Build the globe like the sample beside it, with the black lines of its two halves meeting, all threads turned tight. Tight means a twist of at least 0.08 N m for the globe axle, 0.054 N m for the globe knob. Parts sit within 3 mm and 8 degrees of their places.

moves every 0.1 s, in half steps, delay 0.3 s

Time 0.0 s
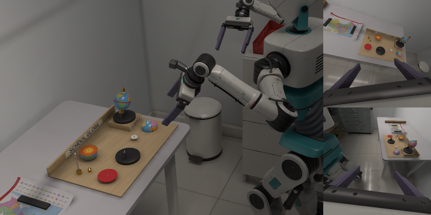C531 R560746781461565435417507556128e654734815 L485726624450579534518471594128e578713581

hold
B500500502
B501500507
B503500514
B504500521
B505500528
L500500498 B505500535
R498500498 B506500541
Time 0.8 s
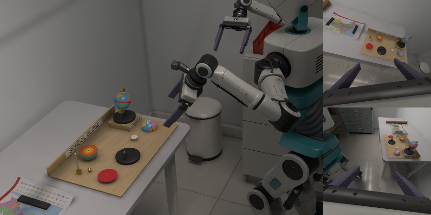C531 R557746779463565434416507553128e651734816 L486726620449579532515471595128e580713580

L502500498 B508501546
B509501552
B510500558
L500500498 B510500563
B511501567
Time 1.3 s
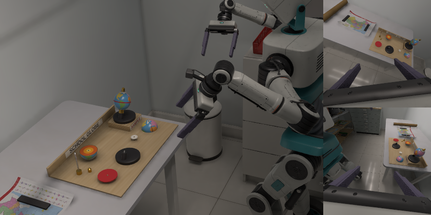C531 R539746767476565428408507538128e624734820 L498726598444579523498471596128e598713575

B512501570
B512501574
R500500500 B513501577
B513501579
B513501580
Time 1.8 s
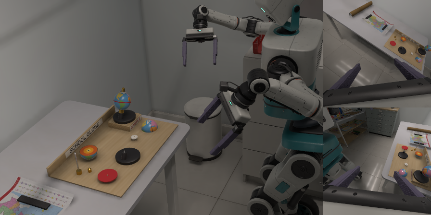C531 R520746747493565425401507515128e594734819 L519726573440579509476471593128e619713574

B513501582
B514501582
B514501582
L500500500 B513501581
B513501580
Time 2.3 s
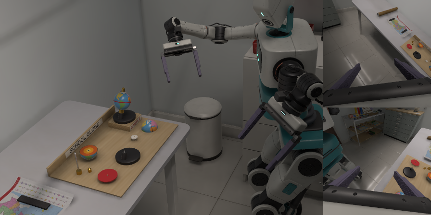C531 R502746714517565426402507484128e551734805 L555726548440579490449471581128e649713580

B513501578
B513501576
B512501572
B511501569
B510500565
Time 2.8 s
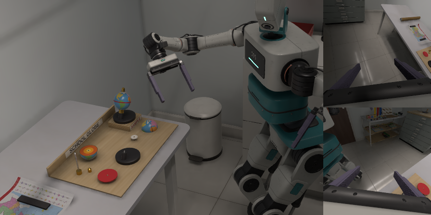C531 R495746678538565435411507455128e514734779 L596725536446579473427471561128e677713595

B510500560
B510500555
L498500500 B509501550
B507501544
B506500538
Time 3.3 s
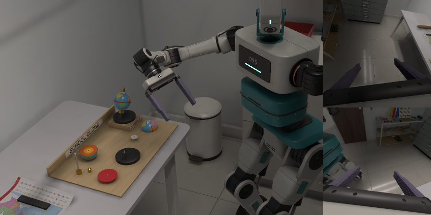C531 R498746648554565446425507434128e490734749 L632725536454579460413471541128e695713614

R500500502 L500500500 B505500531
R498500502 L498500500 B504500524
B503500518
R500500502 L498500500 B502500511
R498500502
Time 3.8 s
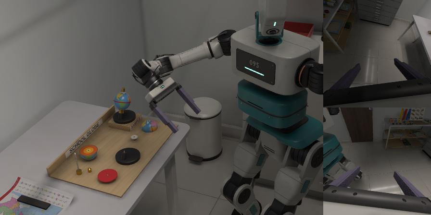C531 R503746631561565455436507424128e479734728 L652725540461579453408471527128e704713627

B501500496
B503500487
R500500500 B505500477
B508500468
L498500500 B510499460
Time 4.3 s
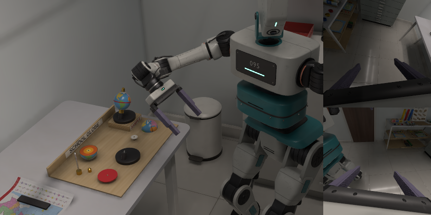C531 R504746628562565456437507422128e477734724 L654725540462579453408471526128e705713630

B512499452
R498500502 L496500500 B513499444
B514500438
B516499433
B517499428
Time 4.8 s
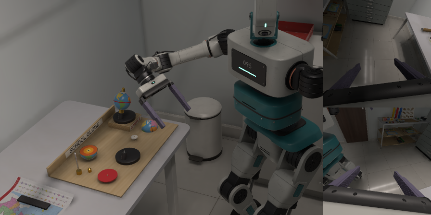C531 R489746643553565446425507435128e480734742 L621726529454579460414471541128e687713608

R500502502 L498500500 B518499424
B518499422
R500500500 L500500500 B518498421
B518498421
B518499422
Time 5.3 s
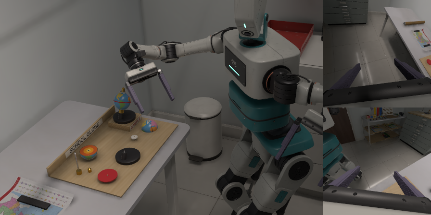C531 R471746671536565433409507458128e490734769 L567726525445580474429471564128e652713582

B518499425
B517499428
B516499432
B515499437
B514499444
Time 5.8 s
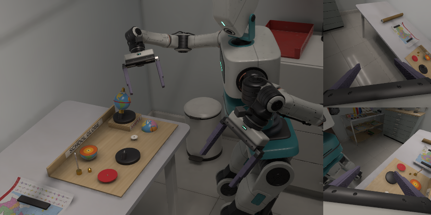C531 R462746701517565426402507484128e505734788 L515726535440580490448471580128e617713568

B512500451
B509500458
L502500498 B507500467
R500500498 L504498498 B506500476
B504500485
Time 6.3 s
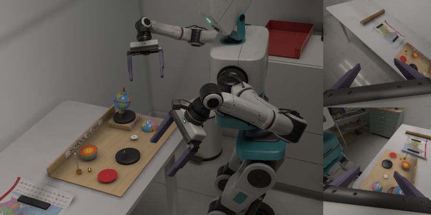C531 R461746727500565424400507506128e523734803 L476726553440580503467471590128e581713564

R498500498 L502500498
hold
hold
hold
R500500500
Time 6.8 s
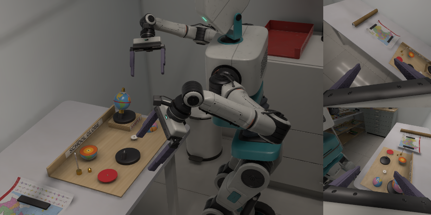C531 R462746735495565424401507512128e530734807 L466726560440580507473471592128e569713564

hold
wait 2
B500500495
B500500484
B500500473
L498500502 B500500473
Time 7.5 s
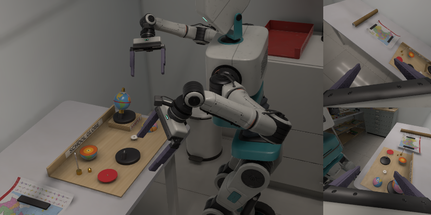C531 R462746734495565424401507512128e530734807 L466726560440579507473471592128e569713564

B500500485
L502500498
hold
hold
hold
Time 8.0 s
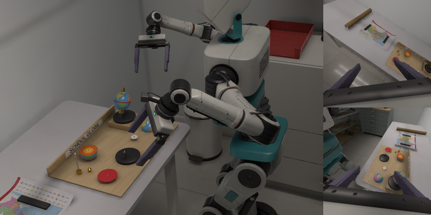C531 R466746742490565425402507519128e539734810 L457726568441580512480471594128e560713564

hold
R500508500e500510500 L500510500e500510500
R500526500e500526500 L500526500e500526500
R500540500e500540500 L500540500e500538500
R500546500e502546500 L500546500e502544500
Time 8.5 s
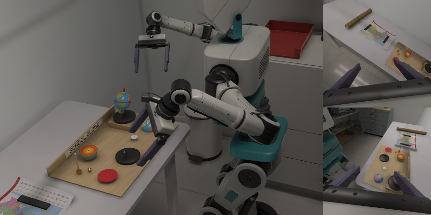C531 R466746742490565425402507519128e538734810 L458726567440579512480471594128e561713564

R500546500e502544500 L500546500e500544500
R500538500e500538500 L500538500e498540500
R500524500e498528500 L500524500e496528500
hold
hold
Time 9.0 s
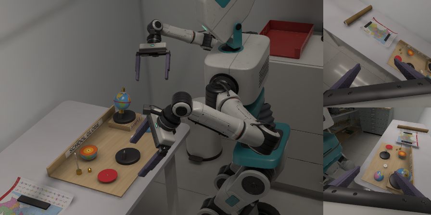C531 R466758742490565425402507519128e538744810 L458737567440580511480471594128e561723564

hold
hold
hold
L502498502
L500494504
L490492517
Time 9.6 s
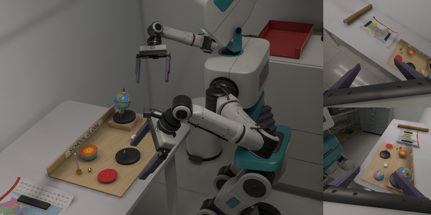C531 R466760742490565425402507519128e538748810 L458739567440580512480471594128e560727564

L479496532502498500500
L459504552502496498500
L439510568504496498500
L428518579504496500500e437482484
L424524581504494500500e427484485
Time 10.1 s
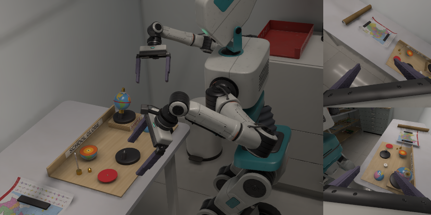C531 R466760742490565425402507519128e538748810 L454738573440579511478470593128e559725564

L422530583502494496500e409480487
L422532583503494492460e388484493
L424534581502494484460e365492503
L426538579500494478460e341512519
L426542579499494474460
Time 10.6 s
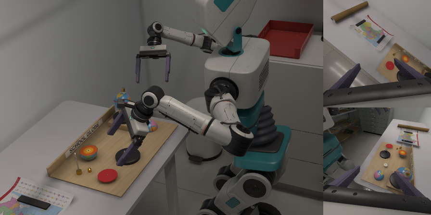C531 R466760742490565425402507519128e538748810 L432745597443582511472469591128e533718559

L428544579497496472460
L430546580497496472466
L430546580497494474500e364542599
L430546578497494474500
L430548576495494473500
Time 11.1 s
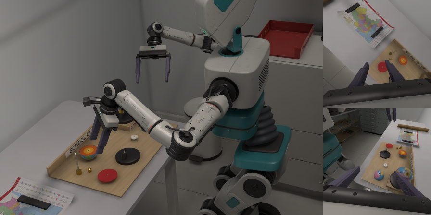C531 R466760742490565425402507519128e538748810 L414756616464593507461478589052e495726568

L435552570494494475500
L441552565494494477500
L446558557496494482500
L449564551497496488500
L458574538499496494500
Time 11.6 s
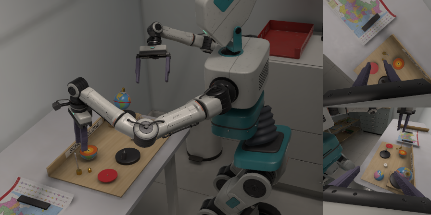C531 R466760742490565425402507519128e538748810 L395769637490599502451493587048e464733599

L474582520498494498500
L487580505
L494568499500498504500
L496546500502498502500
L498524500502498502500
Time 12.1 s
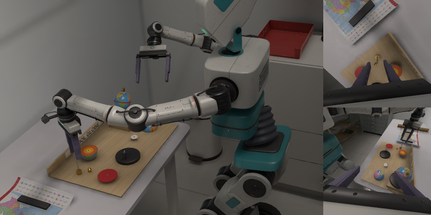C531 R466760742490565425402507519128e538748810 L386790647501600500446501584048e456733624

L498510500
hold
hold
hold
L500502500
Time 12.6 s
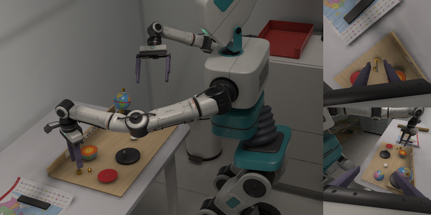C531 R466760742490565425402507519128e538748810 L385799647500600500445500583048e456739623

L500506500
L500518500
L498528500
L498534500
L500538498
L500536498
L500528500
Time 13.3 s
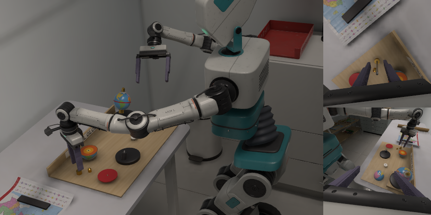C531 R466760742490565425402507519128e538748810 L385802647500600500445500584048e457740623

L500518500
L500510500
L500504500
hold
L500500500500500500460
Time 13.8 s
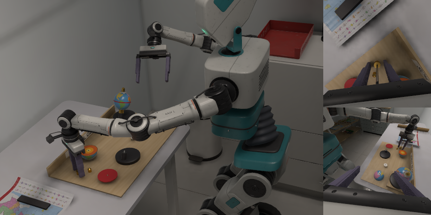C531 R466760742490565425402507519128e538748810 L385811647500600500445500584048e457743624

L500500500500500500460
L500500500500500500460
hold
L500500500500500500460
hold
hold
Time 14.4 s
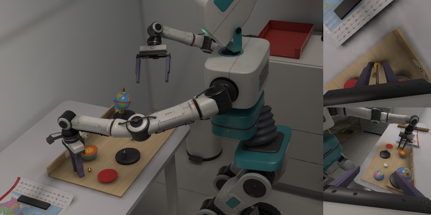C531 R466760742490565425402507519128e538748810 L385811647500600500445500584030e457744624

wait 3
L500494500
L500488500
L500476500
L502462500
L510446505498496500500
L525438512496492500500
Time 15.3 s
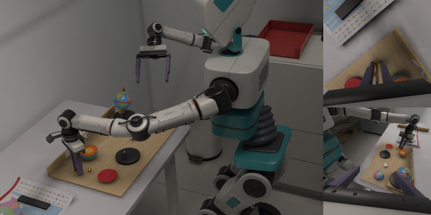C531 R466760742490565425402507519128e538748810 L385810647500600500445500584023e457743624

L548444523492484503500
L569456531485476507500
L585468536483470510500
L596476541481466512500e507490473
L600486544481462512500e500466484
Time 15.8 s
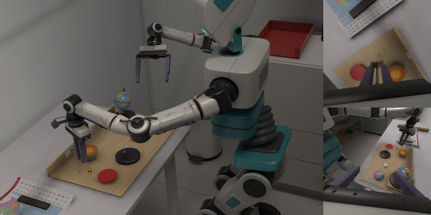C531 R466760742490565425402507519128e538748810 L393795650497600495437502578023e458741617

L602494544483462514500e494458499
L601504540485464515500e491460513
L593512535485468515500e487460527
L572520525487474513500e489474527
L549522515491480509500e491484527
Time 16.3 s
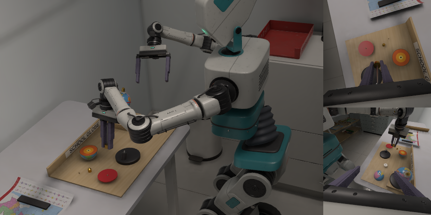C531 R466760742490565425402507519128e538748810 L419791662487596475415502553023e459736610

L527520507495488506500e494486518
L510514501498494502500e497488508
L502508498500498500500
L498506498
L498506498
